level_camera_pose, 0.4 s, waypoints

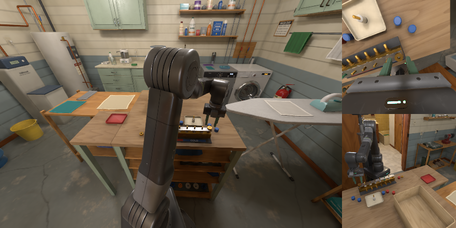R 235 441 515, 0 100 0, 95 0 -32, 39. Base. Camera 1415, 0 58 81, 100 0 0
R559610379500600500595500468039 B500500500

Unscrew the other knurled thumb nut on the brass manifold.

R559617379500600500595500468039
